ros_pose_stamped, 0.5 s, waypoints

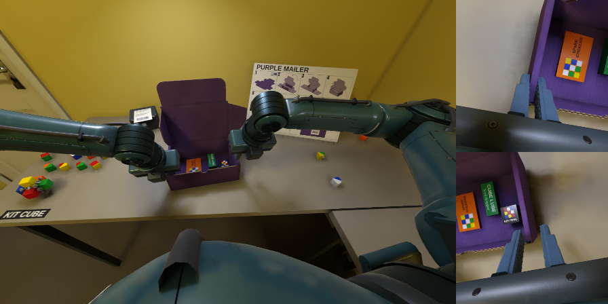R 429 -135 110, 40 7 -92, 0 -100 -7, 24. L 443 102 70, 42 -1 -91, -2 -100 0, 9. Base. Head -13 43. Camera 109 -17 444, 71 -16 -69, -22 -98 0
right_pose: {position: {x: 0.4286, y: -0.1348, z: 0.1098}, orientation: {x: -0.979, y: 0.006, z: -0.203, w: 0.036}}
right_gripper: {position: 0.0240}
left_pose: {position: {x: 0.4433, y: 0.1016, z: 0.0703}, orientation: {x: 0.977, y: -0.011, z: 0.215, w: 0.004}}
left_gripper: {position: 0.0089}
base: {forward: 0.0000, left: 0.0000, turn_left: 0.000}
head: {pan: -0.220, tilt: 0.759}

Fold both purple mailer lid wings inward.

right_pose: {position: {x: 0.4628, y: -0.1987, z: 0.1297}, orientation: {x: -0.951, y: 0.019, z: -0.086, w: 0.295}}
left_pose: {position: {x: 0.4434, y: 0.1015, z: 0.0655}, orientation: {x: 0.977, y: -0.010, z: 0.214, w: 0.002}}
left_gripper: {position: 0.0000}
base: {forward: 0.0000, left: -0.0001, turn_left: 0.000}
